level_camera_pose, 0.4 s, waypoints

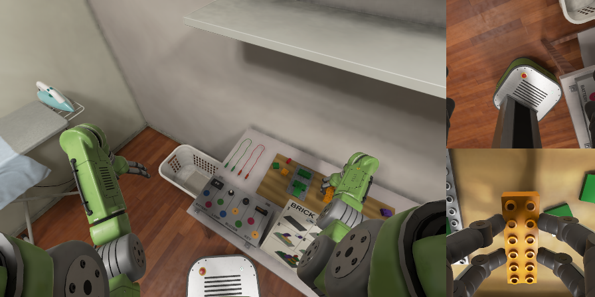R 513 826 335, 0 100 -1, 87 -1 -50, 25, tips 19 -19 145, 18 21 146, -18 21 146, -18 -20 146. L -357 618 286, 0 100 0, 81 0 58, 126, tips 18 74 147, 18 -74 147, -18 -74 147, -18 74 147. Base. Camera 901, 0 81 58, 100 0 0
R628706334500600499587499450025t500500500i500500500m500500500r500500500 L411654322500600500581500558126t500500500i500500500m500500500r500500500 B500500500

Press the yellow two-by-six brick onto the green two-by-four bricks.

R610706354500600500585500448010t500529484i500458475m500457474r500542474 L411654321500600500581500558126
